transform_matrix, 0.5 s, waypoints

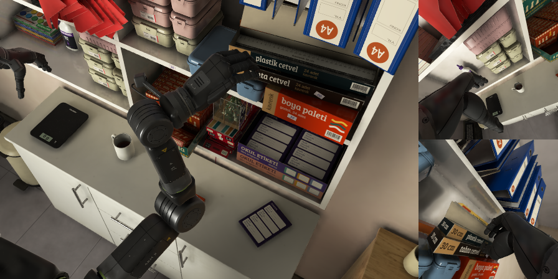R 505 -394 877, 76 -47 -44, 35 -28 90, 20, tips 15 29 124, 21 64 125, 4 64 125, -13 65 121, -28 67 109. L 474 224 608, 0 0 -100, -100 0 0, 96, tips 15 12 123, 21 -106 124, 4 -106 125, -13 -107 122, -28 -104 102. Camera -74 -583 1470, 54 24 -81, 42 -91 0
right matrix: 0.544 0.346 0.765 0.505 0.837 -0.281 -0.468 -0.394 0.053 0.895 -0.442 0.877; gripper: 0.020; thumb: 0.015 0.029 0.124; index: 0.021 0.064 0.125; middle: 0.004 0.064 0.125; ring: -0.013 0.065 0.121; little: -0.028 0.067 0.109
left matrix: 0.001 -1.000 -0.002 0.474 -1.000 -0.001 -0.002 0.224 0.002 0.002 -1.000 0.608; gripper: 0.096; thumb: 0.015 0.012 0.123; index: 0.021 -0.106 0.124; middle: 0.004 -0.106 0.125; ring: -0.013 -0.107 0.122; little: -0.028 -0.104 0.102

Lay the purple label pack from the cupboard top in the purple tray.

right matrix: 0.632 0.342 0.696 0.491 0.774 -0.334 -0.539 -0.395 0.048 0.878 -0.476 0.745; gripper: 0.021; ring: -0.012 0.065 0.121; little: -0.027 0.067 0.109
left matrix: 0.001 -1.000 -0.001 0.475 -1.000 -0.001 -0.002 0.224 0.002 0.001 -1.000 0.608
